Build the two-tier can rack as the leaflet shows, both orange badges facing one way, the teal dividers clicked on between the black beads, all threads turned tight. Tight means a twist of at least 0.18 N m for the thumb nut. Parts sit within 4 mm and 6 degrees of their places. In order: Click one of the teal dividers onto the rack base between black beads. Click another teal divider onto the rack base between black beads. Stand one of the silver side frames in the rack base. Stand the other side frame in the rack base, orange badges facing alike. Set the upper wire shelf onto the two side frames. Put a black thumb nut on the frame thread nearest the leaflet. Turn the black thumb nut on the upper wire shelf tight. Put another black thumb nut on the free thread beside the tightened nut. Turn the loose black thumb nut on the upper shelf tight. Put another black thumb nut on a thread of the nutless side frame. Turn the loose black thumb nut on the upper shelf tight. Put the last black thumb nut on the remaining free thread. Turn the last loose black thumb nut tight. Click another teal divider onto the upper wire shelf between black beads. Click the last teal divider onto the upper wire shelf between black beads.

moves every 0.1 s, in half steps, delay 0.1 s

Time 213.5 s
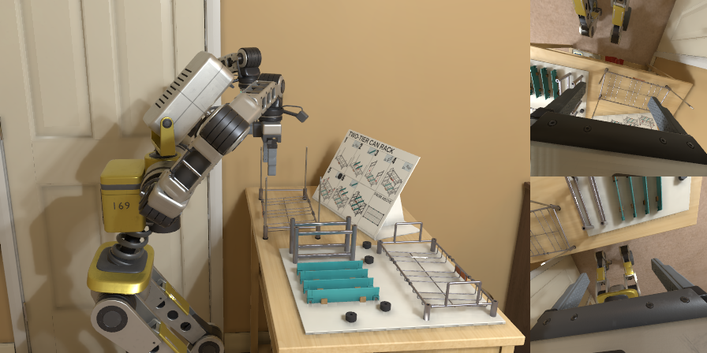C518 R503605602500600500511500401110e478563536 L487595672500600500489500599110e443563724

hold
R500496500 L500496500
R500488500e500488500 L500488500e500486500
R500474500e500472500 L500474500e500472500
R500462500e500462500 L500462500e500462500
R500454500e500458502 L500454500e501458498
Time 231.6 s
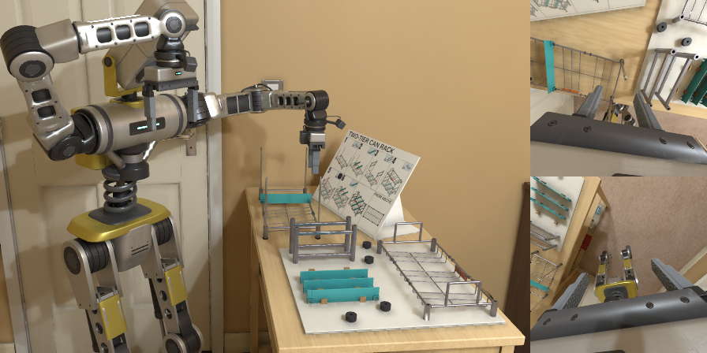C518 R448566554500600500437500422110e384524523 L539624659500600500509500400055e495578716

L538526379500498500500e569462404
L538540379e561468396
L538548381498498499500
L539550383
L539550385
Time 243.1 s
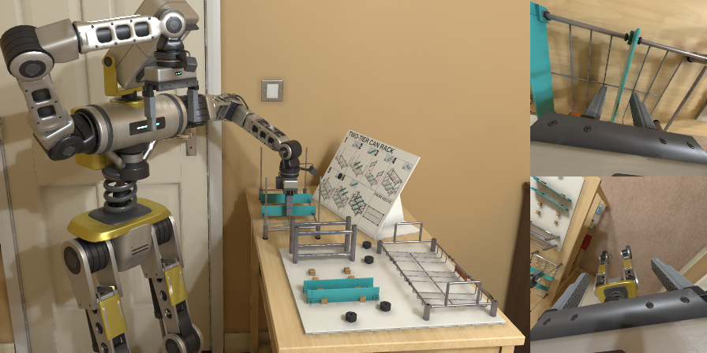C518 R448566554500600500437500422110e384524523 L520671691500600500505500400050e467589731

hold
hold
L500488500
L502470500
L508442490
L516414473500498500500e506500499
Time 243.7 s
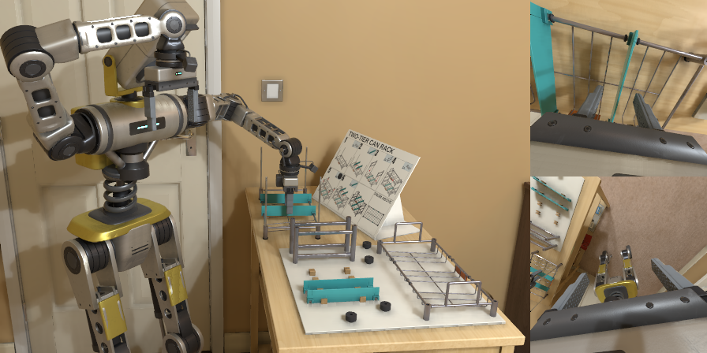C518 R448566554500600500437500422110e384524523 L520668691500600500505500400055e466589731

L527402452e531500490
L539404433500498500500e563490478
L546408420e582482467
L549412416500498502500
L551418415500496500500
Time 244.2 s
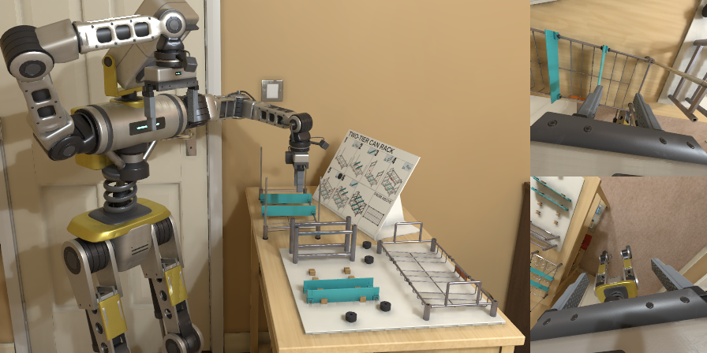C518 R448566554500600500437500422110e384524523 L529643677500600500507500400055e477586727

L552424411500496500500
L554442404
L559470397500496500500
L559502399
L553524408500498500500
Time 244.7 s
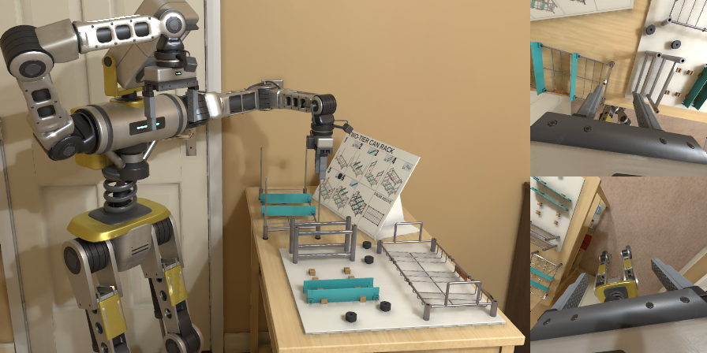C518 R448566554500600500437500422110e384524523 L544626651500600501510501401055e501575709

L542532428500498500500e540480430
L529530451500498498500
L516518475
L506508492
hold
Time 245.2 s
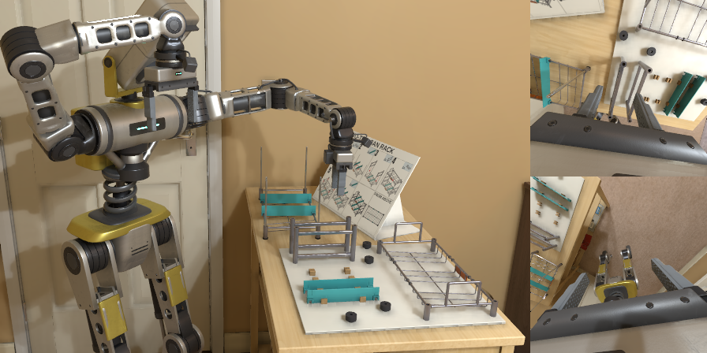C518 R448566554500600500437500422110e384524523 L554632634500600501512501401055e512571692

hold
hold
L485520498500498500482
L468544496
L451570496500502500500
L447588495
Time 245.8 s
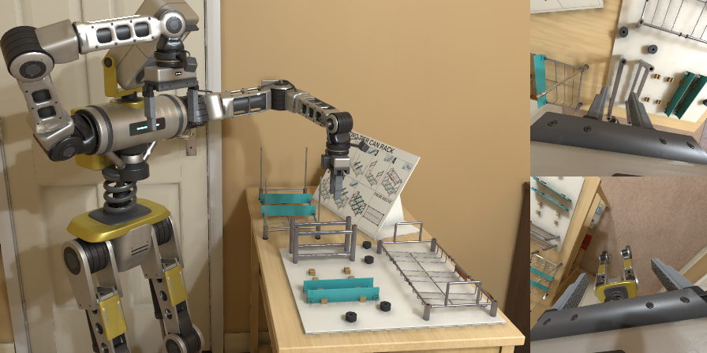C518 R448566554500600500437500422110e384524523 L551637633500600501513501401037e512572693

L460592498
L481582499
L494562500
L498542500
L500520500
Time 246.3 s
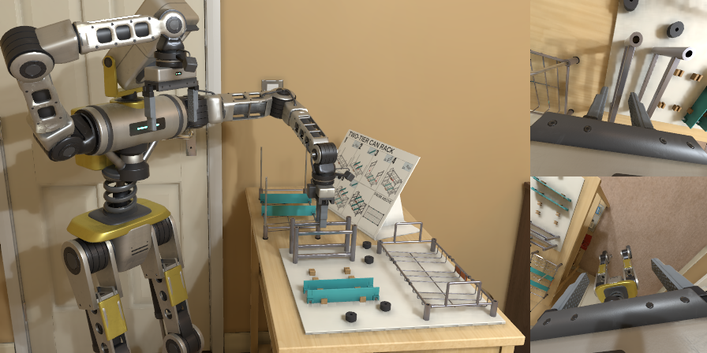C518 R448566554500600500437500422110e384524523 L542659632500600501512501401037e512578692

L500506500
hold
hold
L500500500500500500463
hold
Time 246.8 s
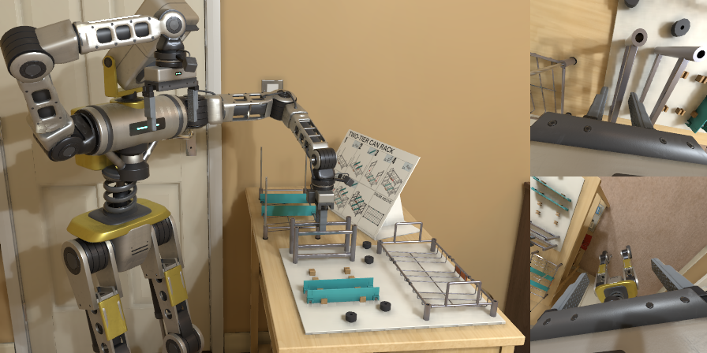C518 R448566554500600500437500422110e384524523 L542661632500600501512501401037e512579692

hold
hold
L500496500
L500478500
L500454502
L499424511e486478526
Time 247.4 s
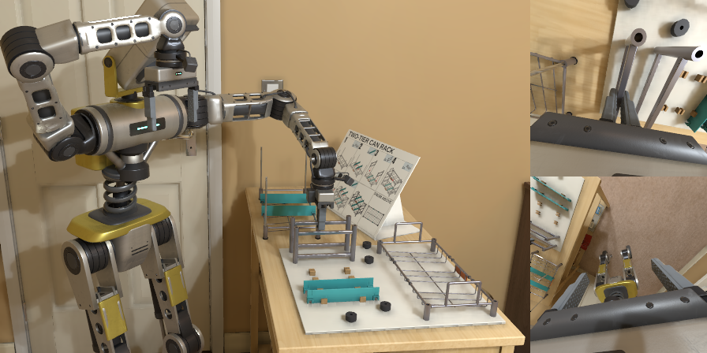C518 R448566554500600500437500422110e384524523 L542659632500600501512501401009e512578692

L497400519e480476536
L492388535e472482546
L489388548500502500500e467488549
L489388556e467494548
L488390559e467498541
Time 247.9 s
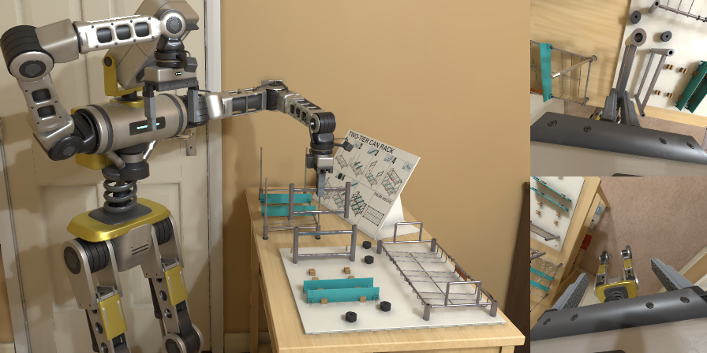C518 R448566554500600500437500422110e384524523 L541633640500600500511500401009e506574703

L487394565
L485404574
L480430594
L477460607500502502500
L481484597
